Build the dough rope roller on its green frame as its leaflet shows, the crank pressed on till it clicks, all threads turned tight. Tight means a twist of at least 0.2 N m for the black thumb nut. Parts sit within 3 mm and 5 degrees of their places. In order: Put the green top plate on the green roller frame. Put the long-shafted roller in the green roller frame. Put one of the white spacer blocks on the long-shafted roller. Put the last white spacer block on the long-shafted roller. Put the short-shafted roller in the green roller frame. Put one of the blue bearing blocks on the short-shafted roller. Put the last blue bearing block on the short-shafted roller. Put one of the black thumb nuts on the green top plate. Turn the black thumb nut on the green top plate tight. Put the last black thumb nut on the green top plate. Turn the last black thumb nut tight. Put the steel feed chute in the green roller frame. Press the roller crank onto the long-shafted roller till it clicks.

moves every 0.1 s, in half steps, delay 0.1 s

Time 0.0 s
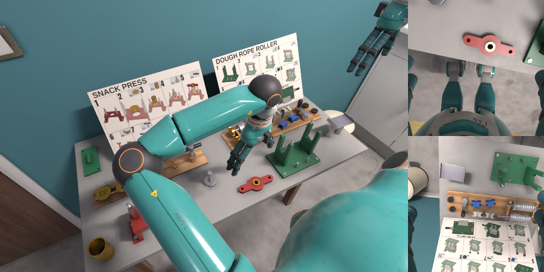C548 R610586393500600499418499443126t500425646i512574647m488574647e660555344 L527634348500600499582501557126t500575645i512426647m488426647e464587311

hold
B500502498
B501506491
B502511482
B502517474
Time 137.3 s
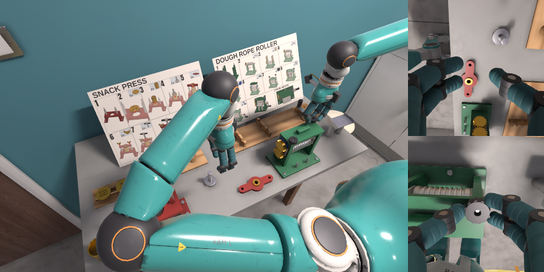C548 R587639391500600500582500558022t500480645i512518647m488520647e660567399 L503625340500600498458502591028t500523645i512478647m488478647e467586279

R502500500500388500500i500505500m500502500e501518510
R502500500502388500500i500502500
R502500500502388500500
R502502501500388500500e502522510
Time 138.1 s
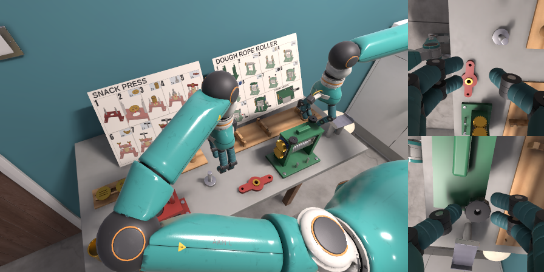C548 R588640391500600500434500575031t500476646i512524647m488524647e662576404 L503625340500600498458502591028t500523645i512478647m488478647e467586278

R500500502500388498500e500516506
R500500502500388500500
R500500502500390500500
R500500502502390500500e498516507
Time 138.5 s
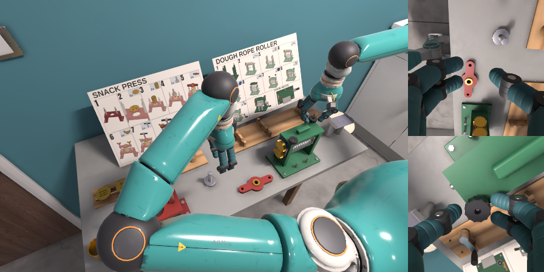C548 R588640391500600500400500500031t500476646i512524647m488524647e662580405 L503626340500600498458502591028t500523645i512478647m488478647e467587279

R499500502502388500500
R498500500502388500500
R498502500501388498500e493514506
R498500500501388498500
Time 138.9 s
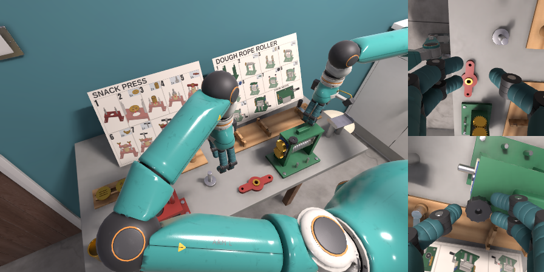C548 R588640392499600500433500426031t500476646i512524647m488524647e661585407 L503625340500600498458502591028t500523645i512478647m488478647e467586279

R498500500500388500500
R498502500500388500500e497514505
R498500500502390500500
R498498499502390500500
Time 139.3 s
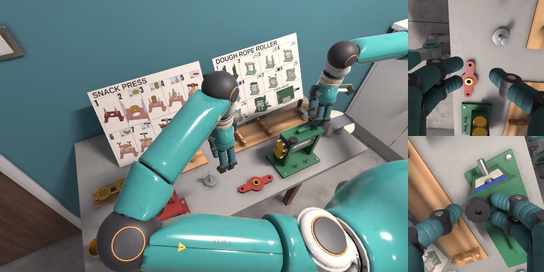C548 R587640392500600500512500401031t500476646i512524647m488523647e660588408 L503625340500600498458502591028t500523645i512478647m488478647e467586279

R498500499500388500500
R500500500502388500500e497516505
R500500500502388500500
R500500498501388498500e493512504
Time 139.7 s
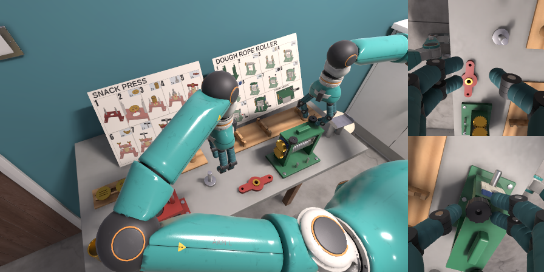C548 R587640392500600500582500443031t500476646i512524647m488523647e659592410 L503625340500600498458502591028t500523645i512478647m488478647e467586278

R500502498500396498500
R500500498500436500500
R500500500500478500500
hold
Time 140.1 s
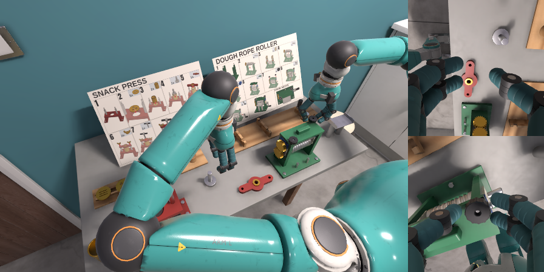C548 R587640391500600500600500508031t500476646i512524647m488523647e658595410 L503626340500600498458502591028t500523645i512478647m488478647e467586278

R500500500500500500500
Rt500504500i500495500m500495500
R500500500500502500500t500505500
R500500498500506500500t500505500i500495500m500495500
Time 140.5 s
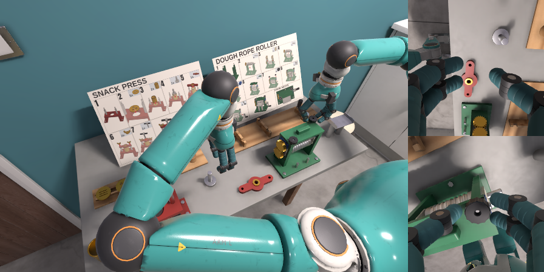C548 R587640391500600500600500510027t500477646i512522647m488522647e658595410 L503625340500600498458502591028t500523645i512478647m488478647e467586278

R500500498500508500500t500505500i500494500m500494500
R500500500500510500500t500505500i500494500m500495500
R500500500500520500500t500500499i500497500m500499500
R498500500500534500500t500506498i500496498m500495498
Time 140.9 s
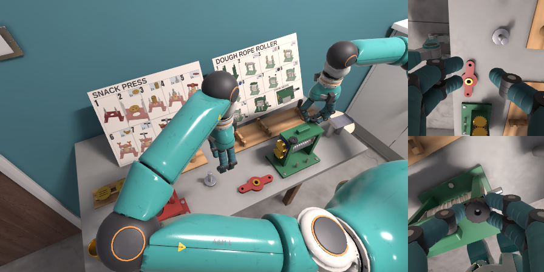C548 R587640391500600500600500503019t500481646i512517647m488518648e658594410 L503625340500600498458502591028t500523645i512478647m488478647e467586278

R499500502500564500500t500512495i500492496m500490496e503488497
R500500502500592502500t500515494i500490496m500487495
R500500502500606502500t500515494i500489496m500485495e511482495
R500500502498610500500
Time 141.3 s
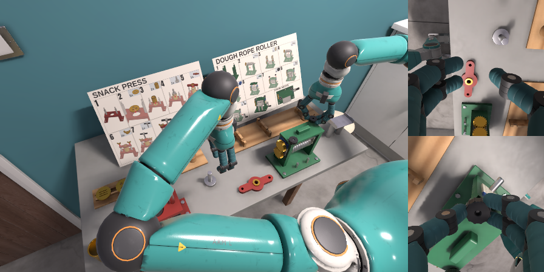C548 R587640392500600500587500451017t500483645i512516646m488518647e658593410 L503625340500600498458502591028t500523645i512478647m488478647e467586279

R500500502498610500500m500486495
R500500500500610500500e507480494
R500498500500610500500
R500498500500610502500
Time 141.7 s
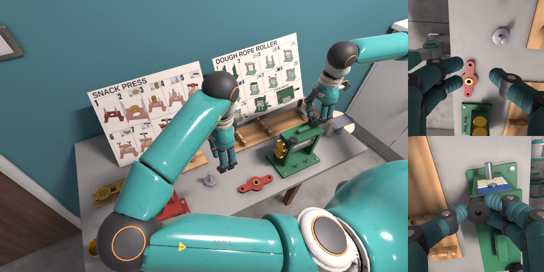C548 R587640392500600500522500402016t500483645i512516646m488518647e660589409 L503626340500600498458502591028t500523645i512478647m488478647e467586279

R500500500500610502500e507482494
R500500500498610500500
R500500500498610500500
R500500500500610500500e502478491
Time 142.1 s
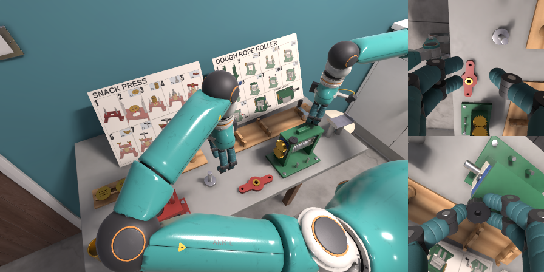C548 R588640392500600500442500418016t500483645i512516646m488518647e661585407 L503625340500600498458502591028t500523645i512478647m488478647e467586278

R500500500500610500500
R500498500500610502500
R500500500500608502500e502480491
R500500500498610500500
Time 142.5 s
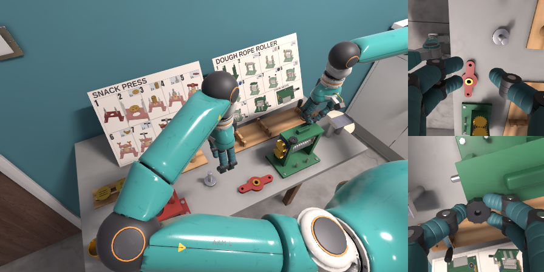C548 R588640391500600500401500487016t500483645i512516646m488518647e661581406 L503625340500600498458502591028t500523645i512478647m488478647e467586279

R498500500498610500500
R498500500500610500500e498482492
R498500500500610500500
R498500500500610500500
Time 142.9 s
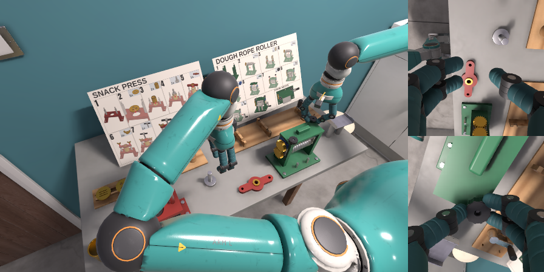C548 R587640391500600500424500565016t500483645i512515646m488518647e661577404 L503626340500600498458502591028t500523645i512478647m488478647e467586279

R500500500500610500500e499478490
R498500500500610500500
R498500500499610502500
R498500500499610502500e501480489
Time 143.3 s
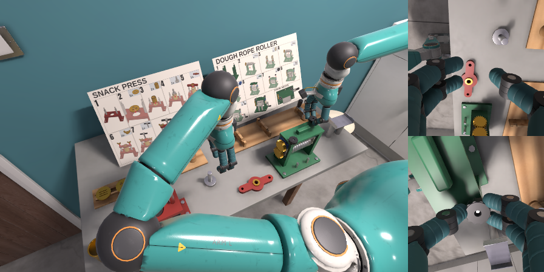C548 R587640391501600500496500600016t500483645i512515646m488518647e660573402 L503625340500600498458502591028t500523645i512478647m488478647e467586279

R498500500500610500500
R498500500500610500500
R498500500498610500500e499480488
R500500500498602500500
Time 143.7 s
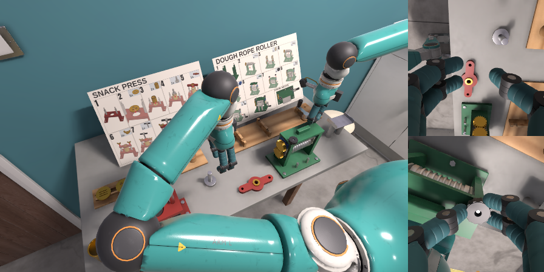C548 R587640391500600500571500570016t500483645i512515646m488518647e660569400 L503626340500600498458502591028t500523645i512478647m488478647e467586279

R500500498500564500500
R500500498
hold
R500500498500500500500m500485494
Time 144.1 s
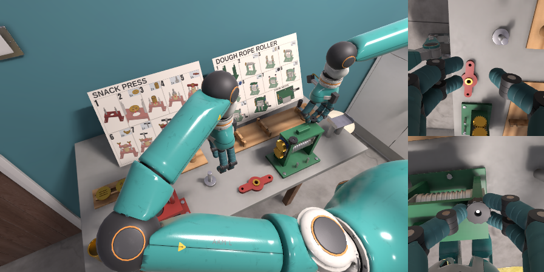C548 R587640391500600500593500538016t500483645i512515646m488518647e660567399 L503625340500600498458502591028t500523645i512478647m488478647e467586279

hold
hold
R500498498500496500500t500510496i500493497m500489496
R500498498500494500500t500504499i500497499m500496499
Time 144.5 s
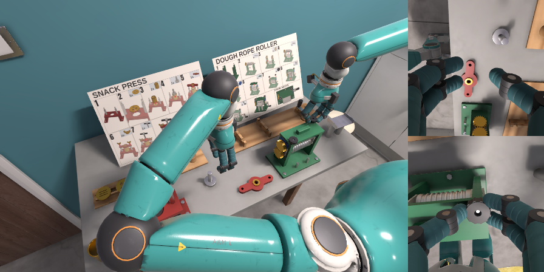C548 R587640391500600500593500538016t500483645i512515646m488517647e660567399 L503625340500600498458502591028t500523645i512478647m488478647e467586279

R500500498500490500500t500499500i500501500m500501500
R500500498500478500500t500498500i500502500m500502500
R500500498500442500500t500497500i500503500m500503500
R501500498500406500500t500496500i500503500m500504500e502514508
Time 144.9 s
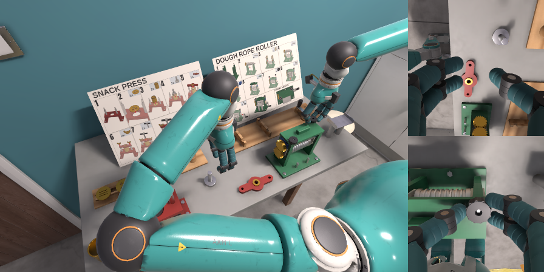C548 R587640391500600500586500551021t500481645i512519647m488520647e660567399 L503625340500600498458502591028t500523645i512478647m488478647e467586279

R502500500500392500500t500495500i500505500
R502500500502390500500
R502500500502388500500i500503500e502518510
R502500500500388500500
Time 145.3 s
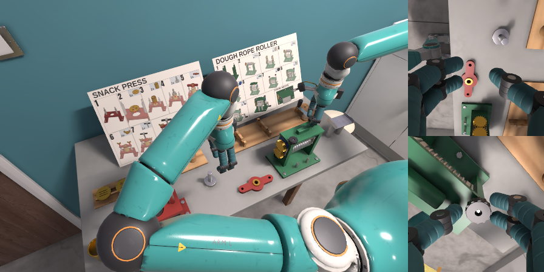C548 R587640391500600500523500597030t500476645i512523647m488523647e660571401 L503625340500600498458502591028t500523645i512478647m488478647e467586279

R502500501500388500500
R502500501502388500500e502516508
R502500501502388500500
R502500501500390500500
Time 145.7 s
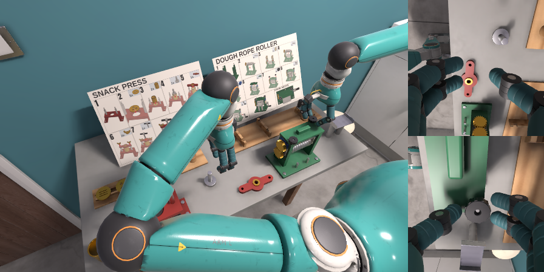C548 R587640391500600501442500581031t500476645i512524647m488524647e661575403 L503625340500600498458502591028t500523645i512478647m488478647e467587279

R500500502500390498500e500516508
R500500502502388500500
R500500502502388500500
R500502502501388498500e498516507
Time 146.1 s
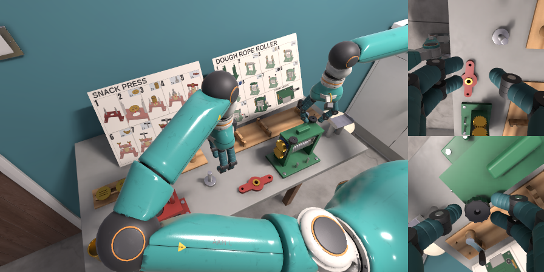C548 R588640391500600500401500511031t500476645i512524647m488524647e662579405 L503625340500600498458502591028t500523645i512478647m488478647e467586279

R499500502502388500500
R499500502500388500500
R498500500500388498500e496516507
R498500500501388498500
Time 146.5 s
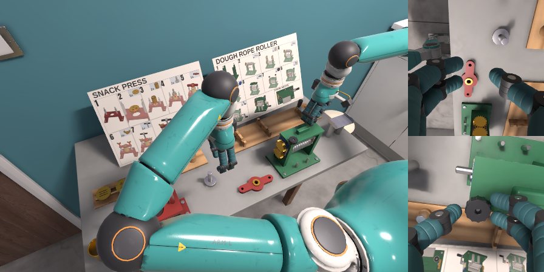C548 R588640392500600500426500433030t500476645i512523647m488524647e661584407 L503625340500600498458502591028t500523645i512478647m488478647e467587279

R498500500502388500500
R498502500500390500500e495516505
R498502500500388500500m500501500
R498500500502388500500
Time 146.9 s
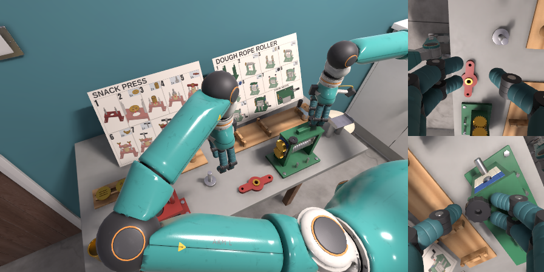C548 R587640392500600500501500400030t500476645i512524647m488523647e660587408 L503625340500600498458502591028t500523645i512478647m488478647e467586278

R498500499502388500500e493512504
R498500499502388500500
R500500498502388500500
R500500498500390500500e493516504
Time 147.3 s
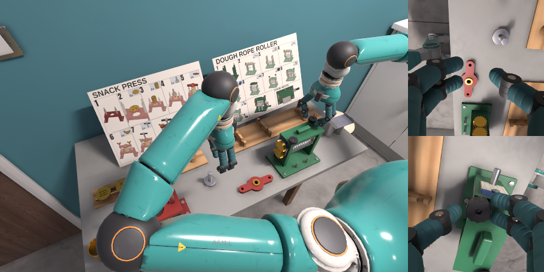C548 R587640392500600500576500435030t500476645i512524647m488523647e659591409 L503625340500600498458502591028t500523645i512478647m488478647e467586279

R500500498500390498500
R500500498502396500500
R500500500502434500500
R500500500500476500500
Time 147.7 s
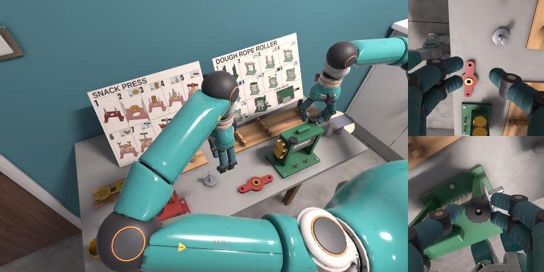C548 R587640391500600500600500506030t500476645i512524647m488523647e658595410 L503625340500600498458502591028t500523645i512478647m488478647e467587279

hold
hold
R500500502500504500500t500504500i500496500m500495500
R502500501500506500500i500495500m500494500
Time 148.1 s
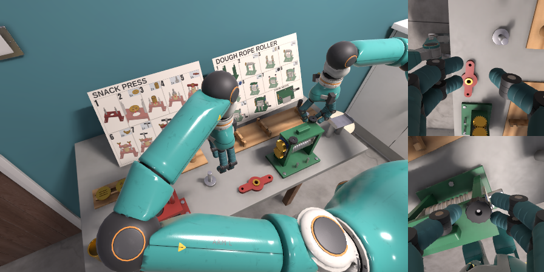C548 R586640391500600500599500511030t500476645i512524647m488523647e657595411 L503625340500600498458502591028t500523645i512478647m488478647e467586279

R502500500500508500500t500504500i500495500
R500500500500510500500t500504500i500495500m500494500e503488497
R498500500500518500500t500504500i500495500m500494500e500492498
R500500500500534500500t500504500i500495500m500499499
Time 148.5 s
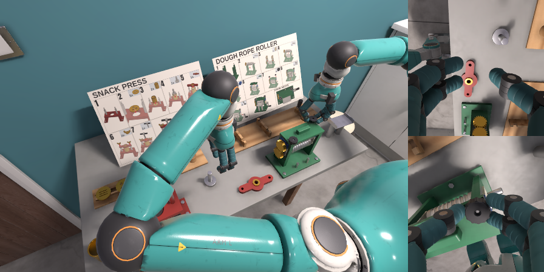C548 R587640391500600500600500503020t500481645i512518647m488518647e658594410 L503625340500600498458502591028t500523645i512478647m488478647e467586279

R500500502500564500500t500502499i500498499m500496498
R500500502500594500500t500508497i500493498m500492497e503482495
R500500502498606500500t500511495i500491496m500489496
R500500502499610502500t500512495m500489496
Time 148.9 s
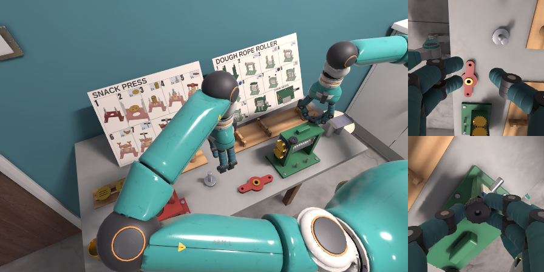C548 R587640392500600500587500450018t500482645i512517647m488517647e658593410 L503625340500600498458502591028t500523645i512478647m488478647e467586279

R500500502500610500500t500510496m500490497e507480494
R500500502500610500500t500510496
R500498502500610500500t500512496i500490497m500488496
R500498502499610502500t500513495i500489496m500487495e507484494
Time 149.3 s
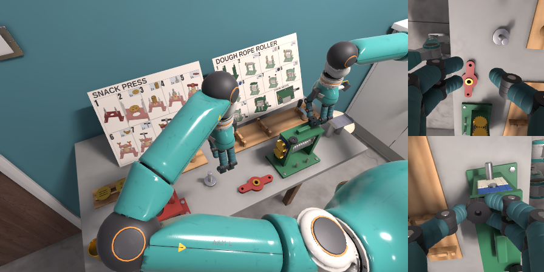C548 R587640392500600500522500402017t500483645i512517646m488517647e660589409 L503625340500600498458502591028t500523645i512478647m488478647e467587279

R500500502499610502500t500514494i500488496m500486495
R502500500500610500500e502480493
R500498500500610500500
R500500500500610500500
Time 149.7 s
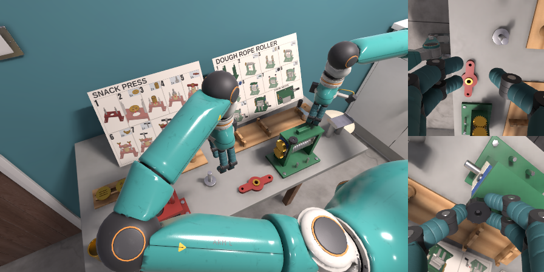C548 R588640392500600500443500418016t500483645i512517646m488516647e661585407 L503625340500600498458502591028t500523645i512478647m488478647e467586279

R500500500499610502500t500512495i500489496m500488495e506482492
R500498500499610502500t500514495i500488496m500487495
R500498500500610500500t500514494
R500500500500610500500e502478491
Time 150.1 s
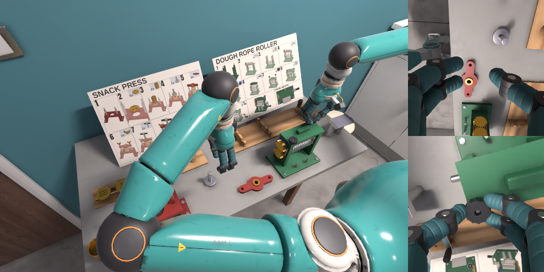C548 R588640391500600500401500486016t500483645i512516646m488516647e662582406 L503625340500600498458502591028t500523645i512478647m488478647e467586279

R500500500500610500500
R500498500498610500500
R500500500498610500500e500482492
R500500500500610500500
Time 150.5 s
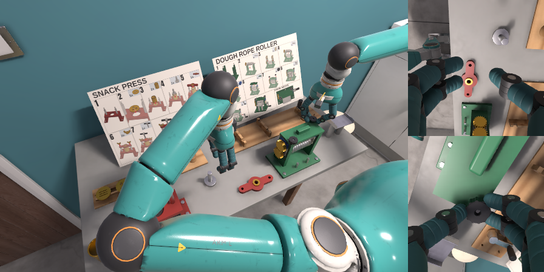C548 R588640391500600500423500564016t500483645i512516646m488516647e661578404 L503625340500600498458502591028t500523645i512478647m488478647e467586279

R500500500500610500500
R498500500498610500500e499480490
R498498500498612500500
R498498500500610500500
